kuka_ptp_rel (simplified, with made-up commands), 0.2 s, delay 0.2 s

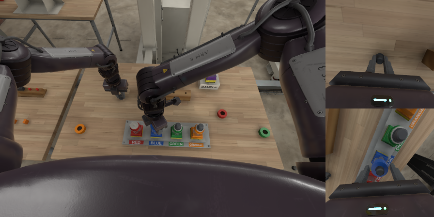R joints 99 -1 -119 103 -60 2 70, 349 42 111, 0 -1 -100, -85 -52 1, 61. L joints 85 30 -125 67 -53 9 -48, 552 253 18, 0 0 -100, 0 -100 0, 21. Torso joints 934. Base. Head 2 62. Camera 122 5 695, 47 2 -88, 4 -100 0

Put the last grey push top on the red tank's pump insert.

R: PTP_REL {A1 3.00, A2 -1.68, A3 -2.66, A4 0.75, A5 3.98, A6 1.68, A7 -20.45}
L: PTP_REL {A1 0.05, A2 0.02, A3 0.01, A4 0.07, A5 -0.05, A6 -0.01, A7 0.03}
L: GRIP(0.0)
